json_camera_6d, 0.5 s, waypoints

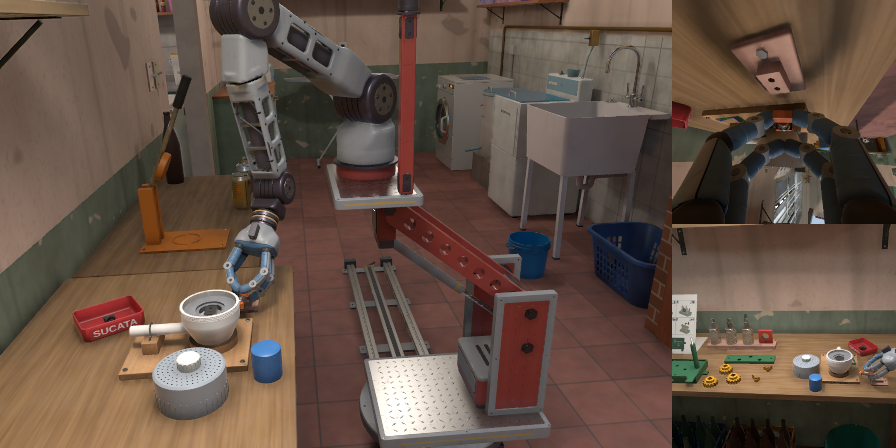R -192 139 1129, -21 88 -43, 97 14 -19, 16, tips 18 -17 147, 18 15 146, -18 6 143, -18 -6 143. Camera 577, -3 -94 -35
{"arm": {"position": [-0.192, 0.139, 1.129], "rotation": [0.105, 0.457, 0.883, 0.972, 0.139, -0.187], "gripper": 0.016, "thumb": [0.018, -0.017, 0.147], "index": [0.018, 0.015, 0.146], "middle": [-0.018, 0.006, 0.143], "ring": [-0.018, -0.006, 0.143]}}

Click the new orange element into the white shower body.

{"arm": {"position": [-0.195, 0.103, 1.109], "rotation": [-0.185, 0.295, 0.938, 0.979, 0.138, 0.149], "gripper": 0.001, "thumb": [0.018, -0.004, 0.142], "index": [0.018, -0.002, 0.139], "middle": [-0.018, 0.000, 0.140], "ring": [-0.018, 0.000, 0.141]}}
